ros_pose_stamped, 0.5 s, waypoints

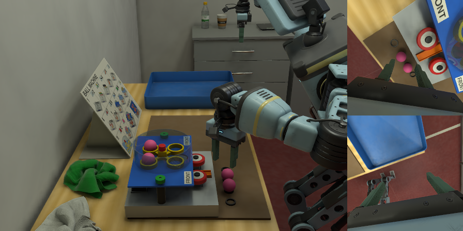R 380 -486 290, 0 0 -100, 0 -100 0, 110. L 428 408 126, 0 0 -100, 82 -57 0, 53. Base. Camera 413 1374 728, 15 -89 -42, -99 -16 -3
right_pose: {position: {x: 0.3800, y: -0.4861, z: 0.2902}, orientation: {x: -1.000, y: 0.000, z: 0.002, w: 0.001}}
right_gripper: {position: 0.1100}
left_pose: {position: {x: 0.4282, y: 0.4077, z: 0.1261}, orientation: {x: 0.885, y: 0.465, z: 0.002, w: 0.000}}
left_gripper: {position: 0.0534}
base: {forward: 0.0000, left: 0.0000, turn_left: 0.000}

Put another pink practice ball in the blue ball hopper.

right_pose: {position: {x: 0.3800, y: -0.4862, z: 0.2903}, orientation: {x: -1.000, y: 0.000, z: 0.002, w: 0.001}}
left_pose: {position: {x: 0.4104, y: 0.4042, z: 0.0817}, orientation: {x: 0.886, y: 0.465, z: 0.000, w: 0.001}}
base: {forward: 0.0000, left: 0.0001, turn_left: 0.000}
